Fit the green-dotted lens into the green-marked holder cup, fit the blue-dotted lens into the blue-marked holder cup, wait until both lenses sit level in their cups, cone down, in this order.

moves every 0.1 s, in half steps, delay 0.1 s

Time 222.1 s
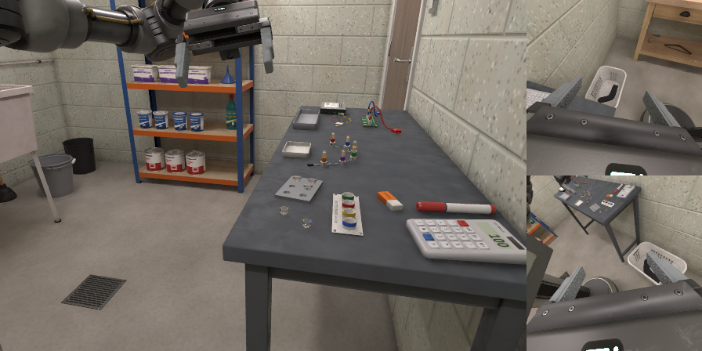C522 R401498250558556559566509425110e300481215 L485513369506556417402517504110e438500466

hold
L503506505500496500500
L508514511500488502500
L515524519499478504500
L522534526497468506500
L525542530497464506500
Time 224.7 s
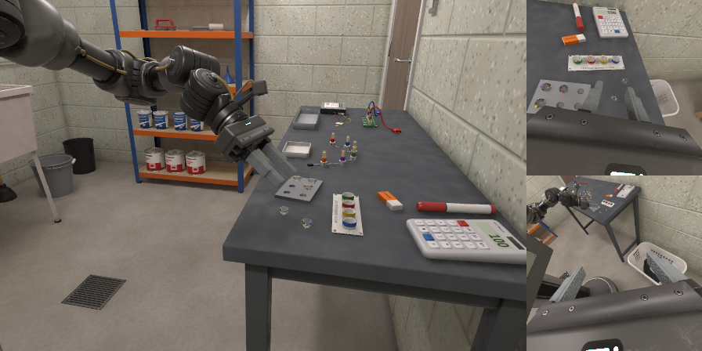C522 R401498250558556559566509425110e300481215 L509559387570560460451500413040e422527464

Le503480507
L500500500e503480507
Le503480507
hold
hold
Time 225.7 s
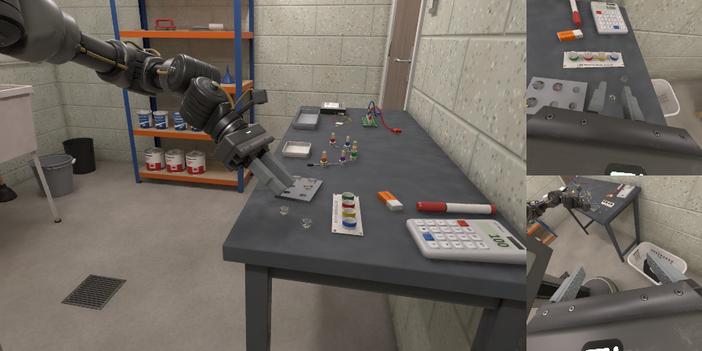C522 R401498250558556559566509425110e300481215 L510565385570560460451500413028e424522466

L499536494e502504498
L498528498e500502498
L500518502e500496500
L500510502e504492501
hold
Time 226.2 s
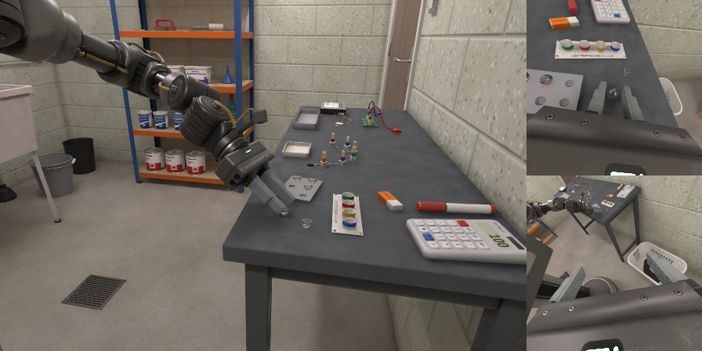C522 R401498250558556559566509425110e300481215 L510571385570560460451500413028e425522466

hold
hold
L500500500500500500489
hold
hold
hold
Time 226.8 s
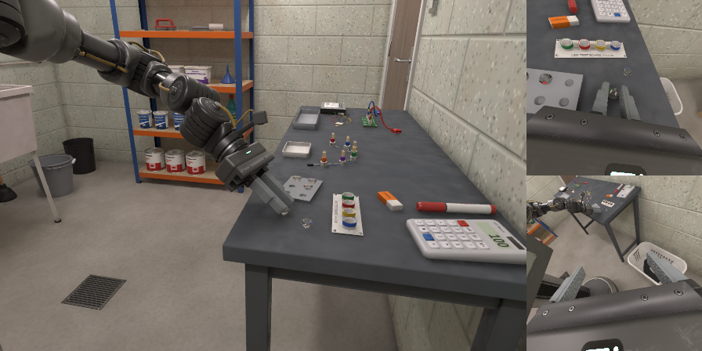C522 R401498250558556559566509425110e300481215 L510571385570560460450500413019e425522466

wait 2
L500486500
L502472502
L517454509
L538442516
L561454526
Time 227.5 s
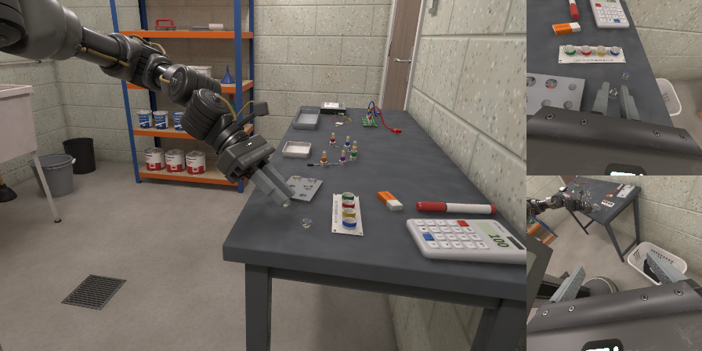C522 R401498250558556559566509425110e300481215 L512564386570560460450500413019e429513467

L577478535e534478493
L585498540e532496489
L583506540e535500485
L570512534e531500487
L555514525e527506486
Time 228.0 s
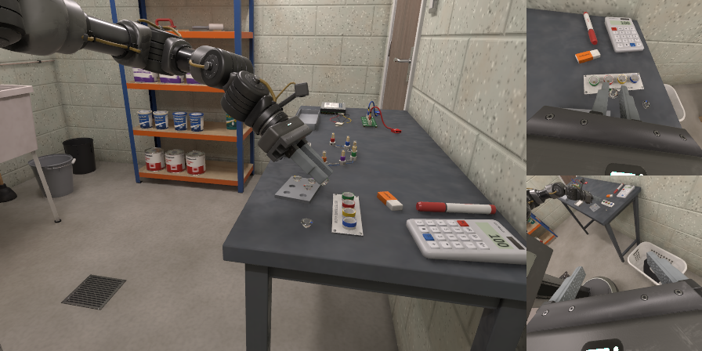C522 R401498250558556559566509425110e300481215 L532561395569560460450500413019e438509464

L536516518
L524514512
L513512508
L506508503
L500506500
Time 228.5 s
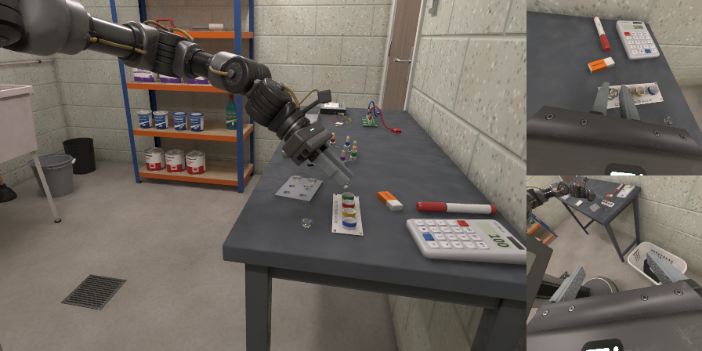C522 R401498250558556559566509425110e300481215 L540565399570560460450500413019e441511462

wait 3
L500500500
hold
hold
L504504499
L507510497
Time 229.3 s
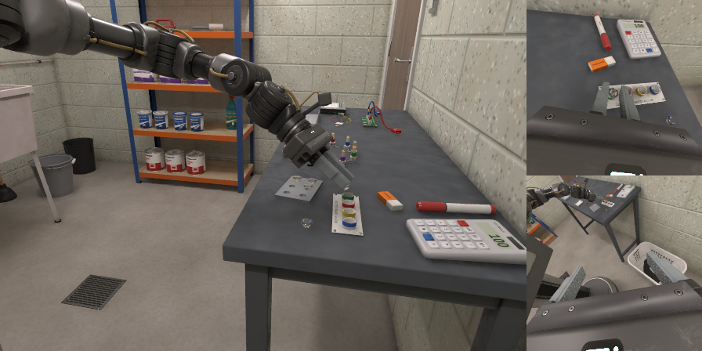C522 R401498250558556559566509425110e300481215 L540566398570560460450500413019e442511462

L507514497
L507514497
L502512498
L500508500
hold
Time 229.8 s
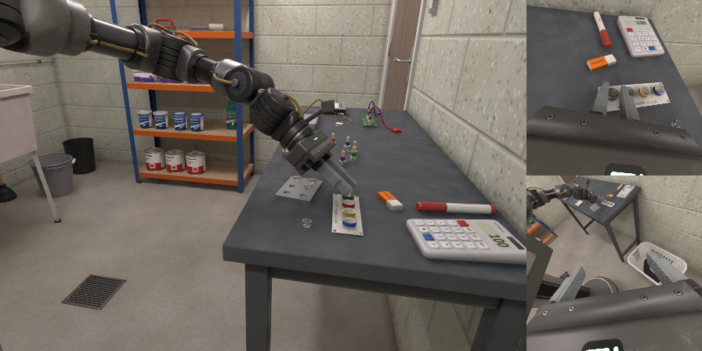C522 R401498250558556559566509425110e300481215 L541569398570560460450500413019e443512461

L500502500
hold
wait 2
L500500500500500500507
hold
hold
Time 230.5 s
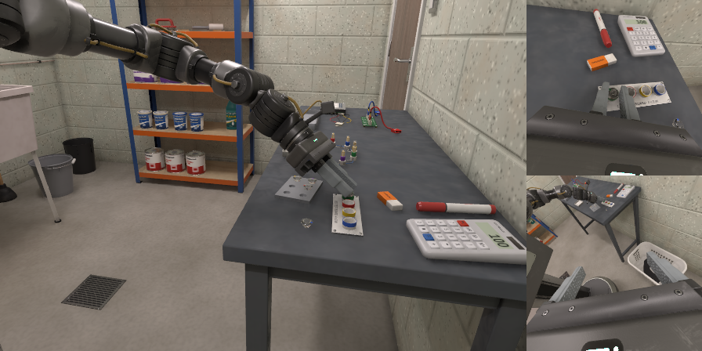C522 R401498250558556559566509425110e300481215 L541569398570560460450500413026e443512461

hold
hold
hold
L496490499
L491478494500500500507
L473468477
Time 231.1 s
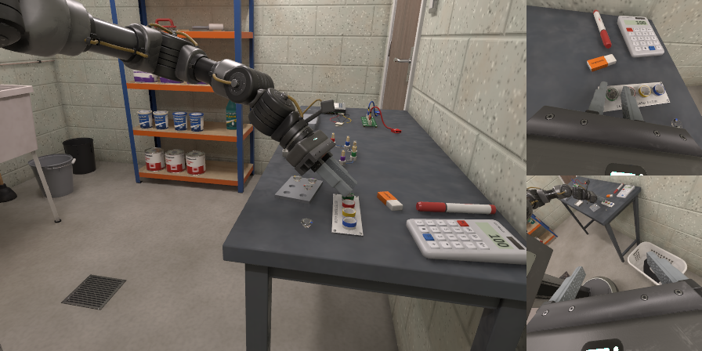C522 R401498250558556559566509425110e300481215 L541567397570560460451500413026e443511462

L456462460500498500500e487494508
L443470450502496500500e487500508
L438480445500494500500e493502503
L436492443500494500500e500502500
L438498445500494500500e507502495
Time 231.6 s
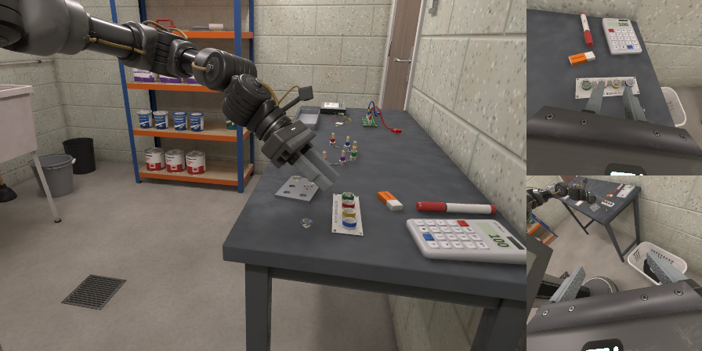C522 R401498250558556559566509425110e300481215 L526561385571560463454500411033e440511463

L449502453500496500500e509506493
L458506461
L470510473500498500500
L477512480
L488510488
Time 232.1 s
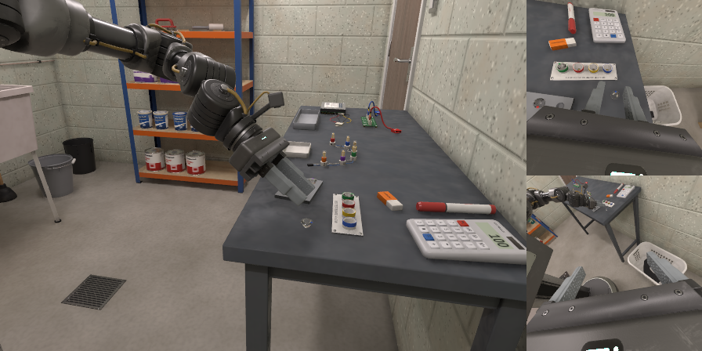C522 R401498250558556559566509425110e300481215 L516563376573560466457501410033e442513461

L493508493
hold
L500502502
hold
L500502500
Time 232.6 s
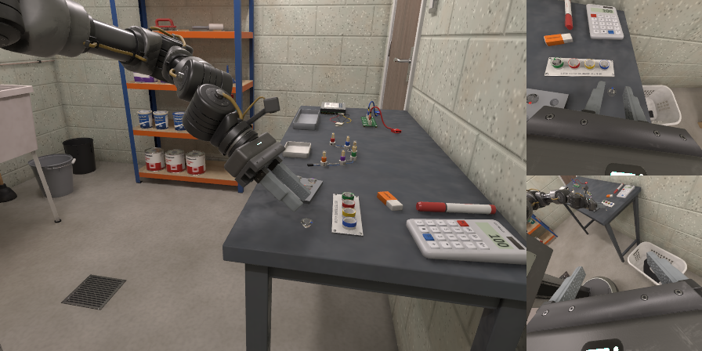C522 R401498250558556559566509425110e300481215 L515564375572560465457501410033e442514461

hold
hold
hold
L507508497500500502495
L515518492
L516524490
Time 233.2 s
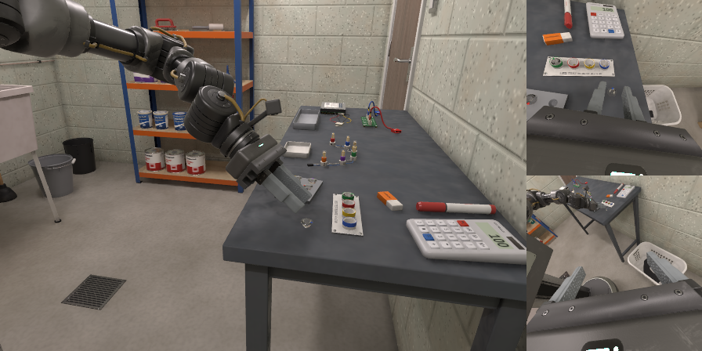C522 R401498250558556559566509425110e300481215 L517566374572560465457500410028e444514460

L511524494
L505520497e499520494
L502514498e496516497
L500510500e496512497
L500506500
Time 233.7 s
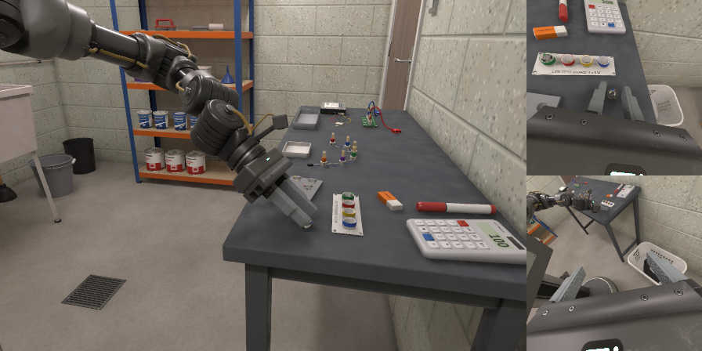C522 R401498250558556559566509425110e300481215 L518571373572560465457500410028e444518459

hold
hold
L498500502500500500489
hold
L500500500
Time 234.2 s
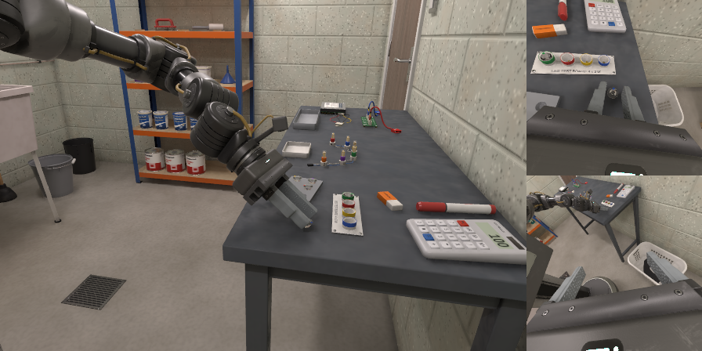C522 R401498250558556559566509425110e300481215 L518571374572560465457500410020e444519459

hold
hold
hold
L500486500
L504470501
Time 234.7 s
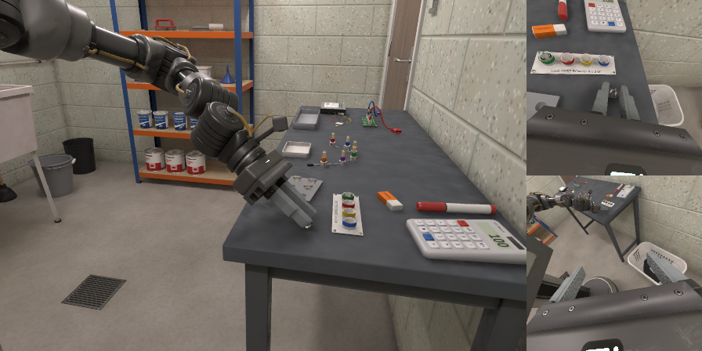C522 R401498250558556559566509425110e300481215 L518570374572560465457500410019e444518459

L526454500
L551448500e538458488
L565468500e537478482
L563498500500498500500
L547514499
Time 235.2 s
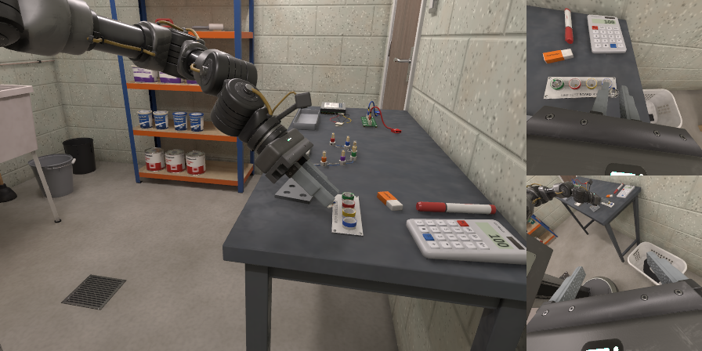C522 R401498250558556559566509425110e300481215 L530562374572560466457500410019e452511456

L528514501
L514512502
L504508501
hold
L500502498
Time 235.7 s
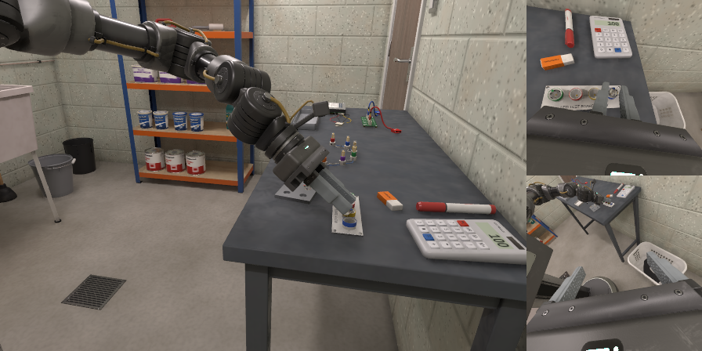C522 R401498250558556559566509425110e300481215 L534565374572560466457500410019e455511454

hold
L500500500
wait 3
L502506498
L506510499
L507512497
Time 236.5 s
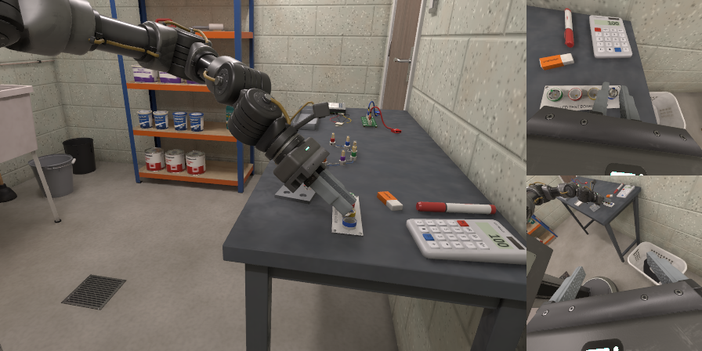C522 R401498250558556559566509425110e300481215 L535566373572560466457500410019e455511454

L504514499
L502512500
L502508500
L500504500
hold
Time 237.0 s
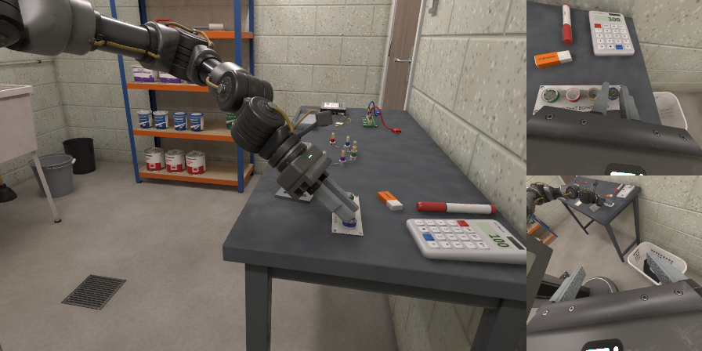C522 R401498250558556559566509425110e300481215 L536569373572560466457500410019e456511453

L498502500
hold
hold
hold
L500500500500500500507
hold
